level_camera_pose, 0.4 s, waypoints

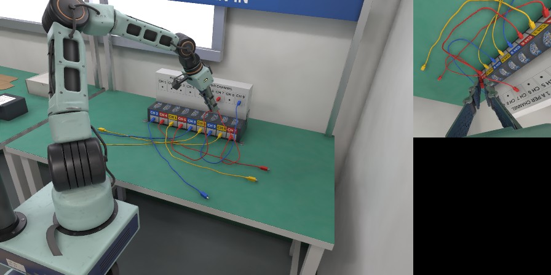R 51 487 1075, 41 87 29, -59 0 81, 11. Base. Camera 674, 3 50 86, 100 -6 0
R513622519541587529441500581011 B500500500

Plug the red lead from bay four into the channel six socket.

R503623548522587545411500545000
